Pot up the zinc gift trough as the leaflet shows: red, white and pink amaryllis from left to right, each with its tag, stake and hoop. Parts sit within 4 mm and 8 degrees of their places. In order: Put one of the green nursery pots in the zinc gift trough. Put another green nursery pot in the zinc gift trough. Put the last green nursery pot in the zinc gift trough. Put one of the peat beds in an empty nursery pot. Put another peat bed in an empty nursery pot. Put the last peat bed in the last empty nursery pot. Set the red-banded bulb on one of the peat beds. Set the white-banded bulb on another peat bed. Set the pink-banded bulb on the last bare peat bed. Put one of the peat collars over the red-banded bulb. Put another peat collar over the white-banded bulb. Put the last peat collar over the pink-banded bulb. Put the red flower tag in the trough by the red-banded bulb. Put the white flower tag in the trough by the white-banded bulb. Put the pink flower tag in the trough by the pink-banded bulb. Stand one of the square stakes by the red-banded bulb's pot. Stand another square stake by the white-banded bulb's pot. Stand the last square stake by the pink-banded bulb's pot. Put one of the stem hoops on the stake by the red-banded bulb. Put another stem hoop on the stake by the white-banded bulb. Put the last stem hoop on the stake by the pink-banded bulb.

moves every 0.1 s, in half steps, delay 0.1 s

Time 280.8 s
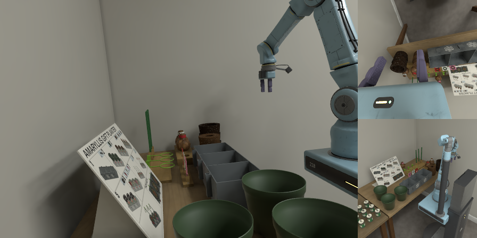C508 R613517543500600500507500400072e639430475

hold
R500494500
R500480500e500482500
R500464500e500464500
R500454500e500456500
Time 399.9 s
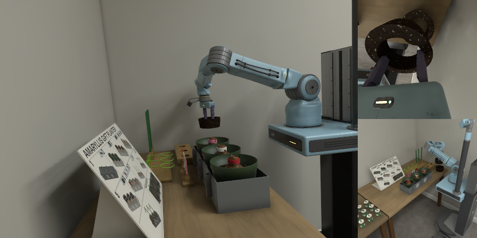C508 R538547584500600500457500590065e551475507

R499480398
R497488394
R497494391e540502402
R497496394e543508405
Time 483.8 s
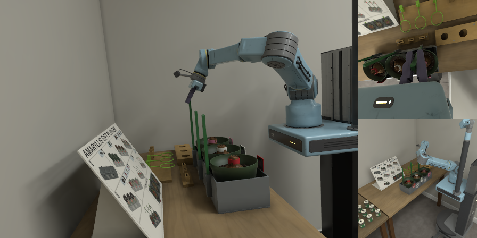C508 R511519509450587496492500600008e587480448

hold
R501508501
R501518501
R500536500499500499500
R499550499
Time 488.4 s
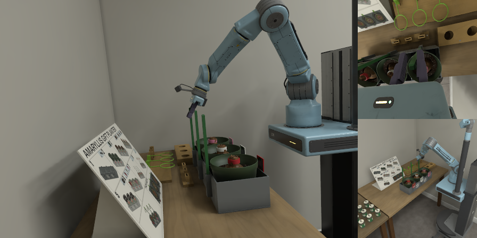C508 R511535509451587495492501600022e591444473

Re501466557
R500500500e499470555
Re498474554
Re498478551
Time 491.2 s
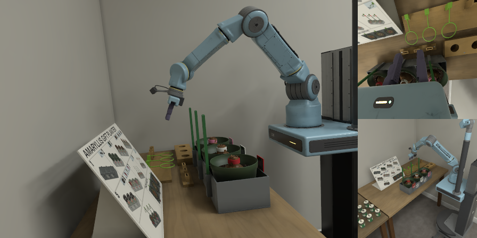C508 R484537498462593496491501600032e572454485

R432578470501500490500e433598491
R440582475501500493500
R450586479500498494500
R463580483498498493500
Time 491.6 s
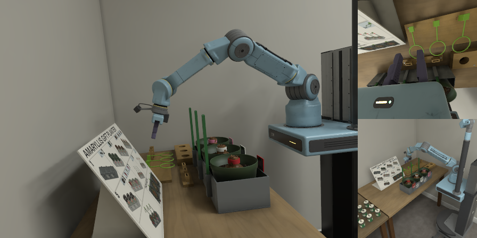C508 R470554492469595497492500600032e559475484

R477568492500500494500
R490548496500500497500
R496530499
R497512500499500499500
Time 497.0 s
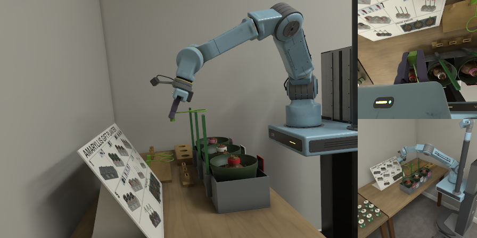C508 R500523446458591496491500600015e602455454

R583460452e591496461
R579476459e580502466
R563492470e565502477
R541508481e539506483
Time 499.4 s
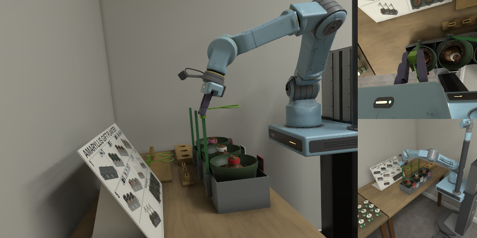C508 R519525434458591497491499600015e619459443

R496516501500500503500
R497510500500500503500
hold
R503500500
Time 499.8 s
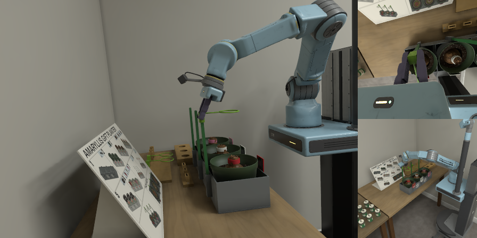C508 R519527434456590497491499600015e619461442

R504500501500500503500
R507498501
R509500503
hold
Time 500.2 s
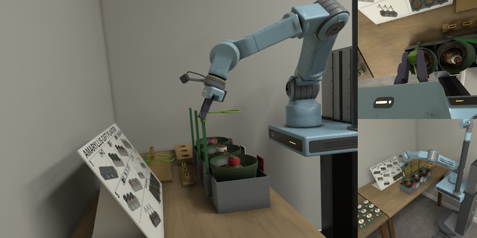C508 R520527434455589497491499600015e621460442

R500500500499500501512
hold
R500500500500500500500
hold
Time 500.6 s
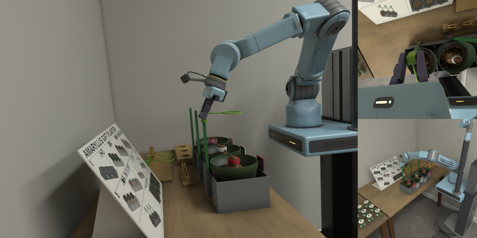C508 R520527434455589497491499600028e621460442

R500500500
hold
hold
hold
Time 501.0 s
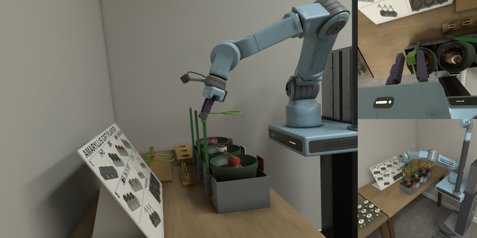C508 R520527434455589497491499600028e621460442

hold
hold
hold
hold
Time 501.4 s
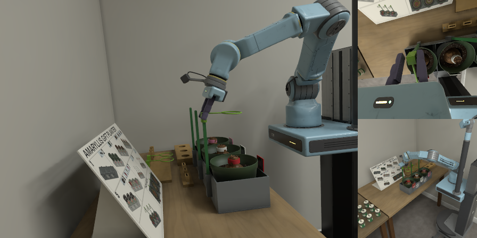C508 R520527434455589497491499600028e621460442

R503492506
R507482510500500497500
R513462510501500493500
R513448510501500490504
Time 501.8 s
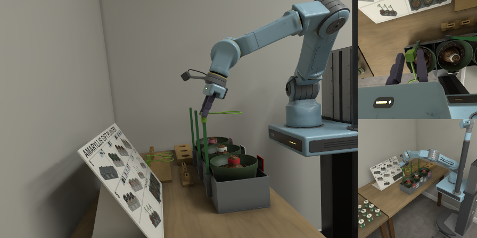C508 R521523436457590497491499600028e622457444

R497450520501500493500
R475466537501500496500
R454494556500500497500
R444520571499500496500
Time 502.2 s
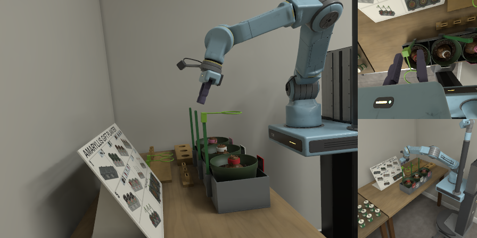C508 R517516443461592497491499600032e617453449

R439538577500500494500
R440548576
R442552574500500497500
R444554574500500494500
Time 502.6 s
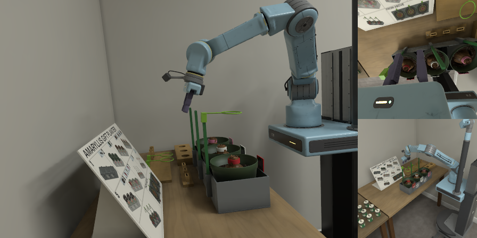C508 R504525460464593497491499600032e600455455

R444554574
R443554573500500497500
R443556576500500497500
R442556574499500496500
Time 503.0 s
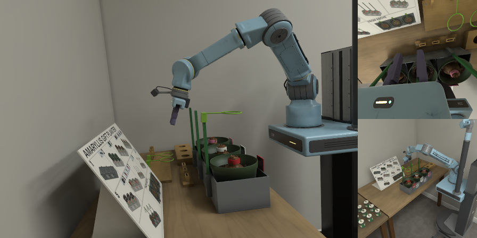C508 R491538476467594498491499600032e583461462

R442554574500500494500
R442554574
R444556574500500497500
R444556574499500496500
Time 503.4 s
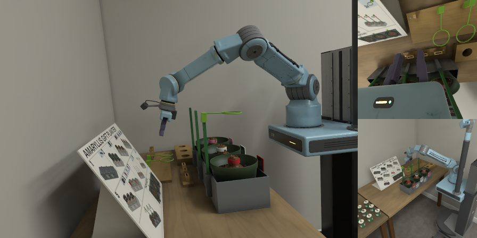C508 R480548491470595498491500600032e571469470

R444558571499500496500
R447560569500500497500
R457556556500500497500
R467548543
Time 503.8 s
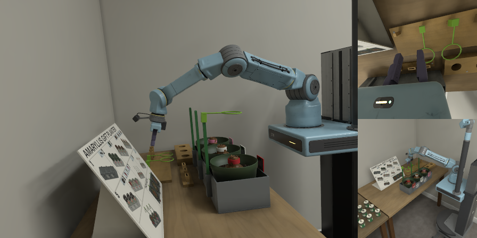C508 R468562507473596497491500600032e554485486

R478538529501500499500
R489524514
R497512506500500500500
hold
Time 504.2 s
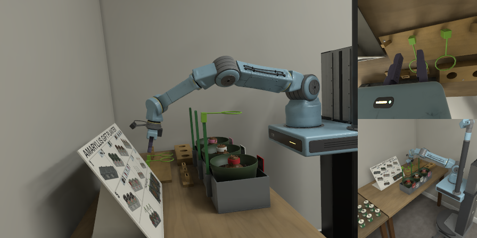C508 R465568512474597498491500600032e551490490

hold
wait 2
Re497482517
Re496472530
R499498501e496474533
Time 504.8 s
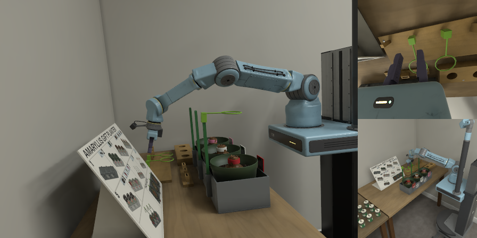C508 R465568511474597498491500600032e550487493

Re498476531
Re496478533
Re496482533
Re496484533
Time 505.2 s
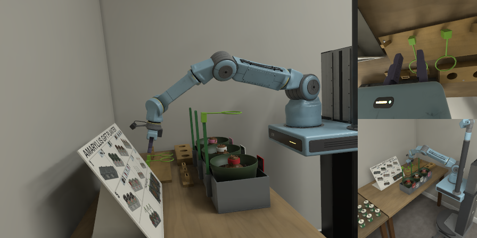C508 R465568512474596498491500600032e550483500

Re496486530
Re496488530
Re498488534
R500502500e498490534
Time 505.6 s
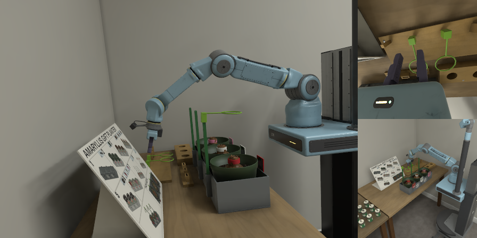C508 R465568512474596498491500600032e549480507

Re498492534
hold
Re499498516
R501500499
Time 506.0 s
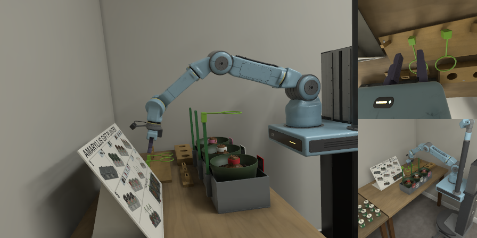C508 R465568512474596498491500600031e549479512

hold
hold
hold
R499508501
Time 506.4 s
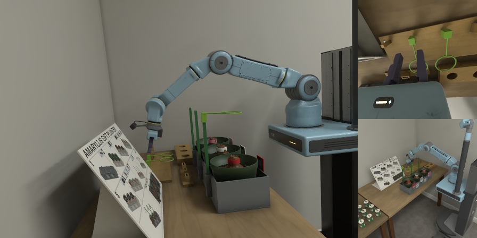C508 R465568512474596498491500600032e549479513

R494520500
R490536502500502500500
R487546502
R487550499500502500500
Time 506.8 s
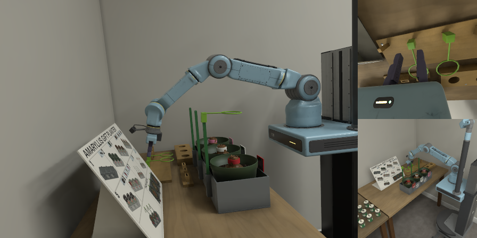C508 R463575512474596498492500600032e547485512

R487548493
R491534492
R496522493
R497510497
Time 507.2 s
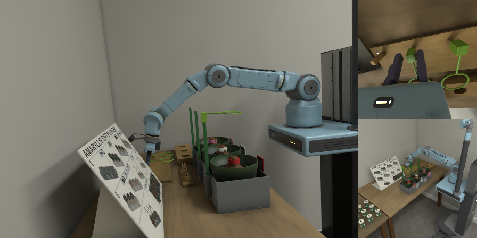C508 R461583510474597498493500600032e545493512

hold
hold
R500500500500500500468
hold
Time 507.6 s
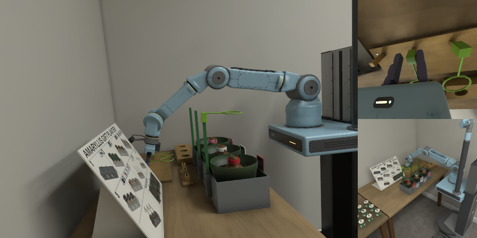C508 R461584510474596498493500600031e545494512

hold
hold
hold
hold
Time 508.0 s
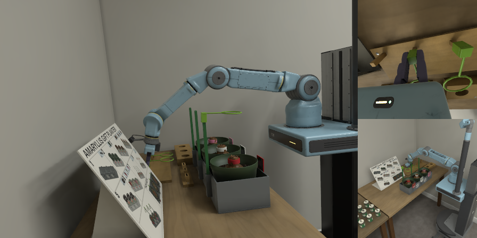C508 R461584510474596498493500600015e545494512

hold
R500494503
R500486503
R500472503
R500460503
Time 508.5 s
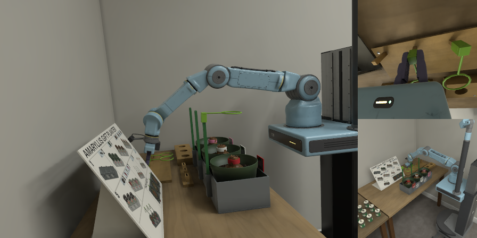C508 R461581510474596498493500600015e545492511

R500454503
R500458503
R500468500
R499482499
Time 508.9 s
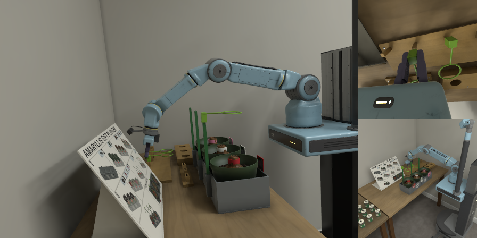C508 R461572510474596498493500600015e547486511

R499492499
hold
hold
hold
R500488500
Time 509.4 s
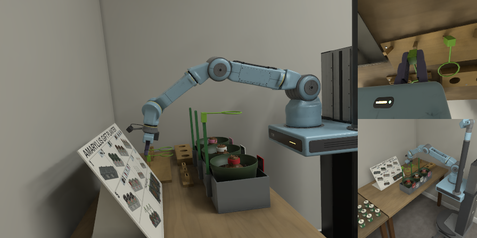C508 R461571510474596498493500600015e547485511

R503474500
R508452494
R515436490
R529418481
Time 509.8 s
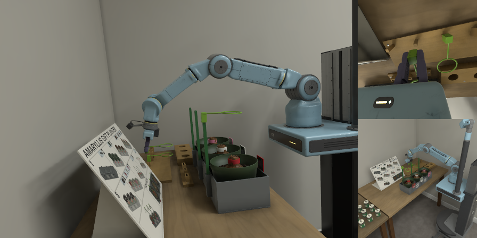C508 R462564509474596498492500600015e550478510

R544410473
R556412463500498497500
R563422458e558420461
R572428452e567422448
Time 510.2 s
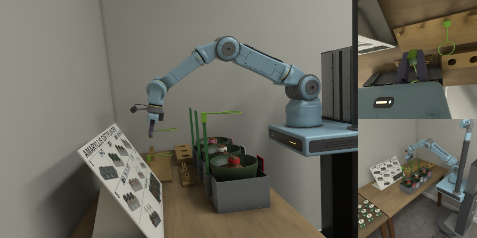C508 R472545503474597498491500600015e561459504

R577432450e572428450
R577440450e573436451
R579442448e574440455
R580442447501500499500e579446457
